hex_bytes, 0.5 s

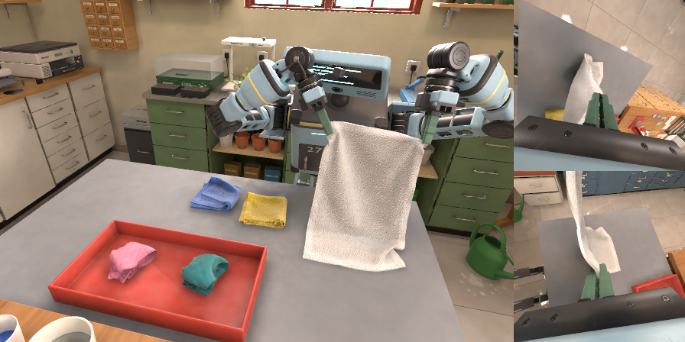R 210 341 823, 42 83 -36, -28 -26 -92, 3. L 453 336 762, -14 94 -32, -5 -33 -94, 4. Base. Camera 1476, 1 50 86, 100 -2 0

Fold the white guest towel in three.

6F25059599D27F887EFD98974E4967A2988081CFFF800800800
